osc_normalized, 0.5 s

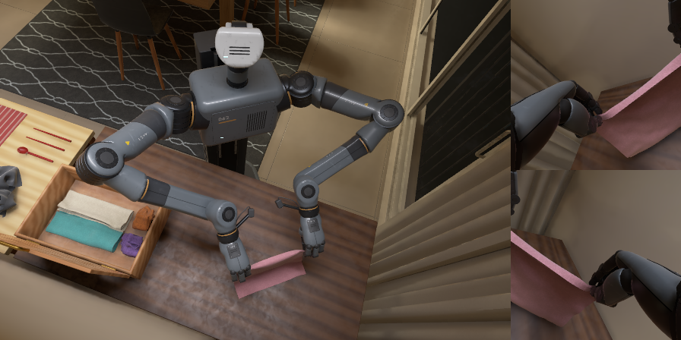R 570 -134 1024, 26 0 -96, 96 3 26, 0, tips 16 44 121, 24 58 125, 6 56 125, -13 51 121. L 567 92 1022, 26 -1 -97, -97 4 -26, 0, tips 18 -44 121, 25 -61 125, 6 -58 124, -13 -53 121. Base. Camera 721 -223 2074, -41 21 -89, 31 95 8

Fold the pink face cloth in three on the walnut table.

[-0.267, -0.002, -0.295, -0.002, 0.063, -0.001, 1.00, 0.000, 0.000, 0.000, 0.000, 0.000, 0.000, 0.000, 0.000, 0.000, 0.000, 0.000, 0.000, -0.267, 0.002, -0.288, 0.008, 0.065, 0.004, 1.00, 0.000, 0.000, 0.000, 0.000, 0.000, 0.000, 0.000, 0.000, 0.000, 0.000, 0.000, 0.000, 0.000, 0.000, 0.000]
